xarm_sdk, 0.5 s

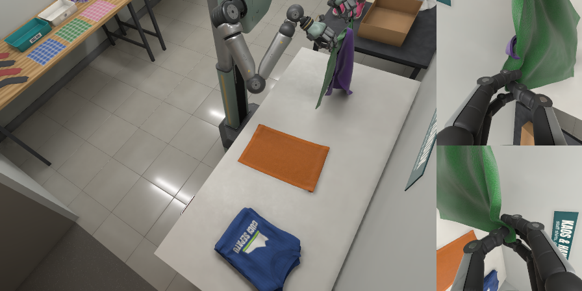R 549 -68 1316, 82 9 -56, 57 -2 82, 0, tips 0 -9 143, 23 -5 144, 0 9 149, -23 -7 141. L 545 167 1309, 75 -25 -61, -62 3 -78, 0, tips 0 5 143, 23 11 141, 0 -12 149, -23 7 141. Base. Camera 827 -1205 2266, -39 37 -84, 82 55 -14
right.set_servo_cartesian([549.0, -67.7, 1316.4, 124.2, -4.0, 93.5])
right.set_gripper_position(3)
right.move_thumb(0.0, -8.8, 142.7)
right.move_index(23.0, -4.9, 144.0)
right.move_middle(0.0, 9.4, 148.8)
right.move_ring(-23.0, -7.1, 141.2)
left.set_servo_cartesian([545.3, 166.6, 1309.5, -128.0, -7.8, -102.5])
left.set_gripper_position(0)
left.move_thumb(0.0, 5.2, 142.6)
left.move_index(23.0, 11.3, 140.6)
left.move_middle(0.0, -12.4, 149.5)
left.move_ring(-23.0, 7.4, 141.0)
base.move(0.0, 0.0, 0.0)

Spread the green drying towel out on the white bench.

right.set_servo_cartesian([549.3, -68.0, 1316.4, 124.2, -4.0, 93.6])
right.set_gripper_position(0)
right.move_thumb(0.0, 8.9, 132.2)
right.move_index(23.0, -12.1, 139.9)
right.move_middle(0.0, -9.4, 140.3)
right.move_ring(-23.0, -7.7, 141.0)
left.set_servo_cartesian([545.7, 166.9, 1309.6, -128.0, -7.7, -102.5])
left.move_thumb(0.0, -12.0, 132.2)
left.move_index(23.0, 12.3, 140.5)
left.move_middle(0.0, 9.4, 140.7)
left.move_ring(-23.0, 7.2, 141.1)
base.move(-4.9, -8.9, -0.1)
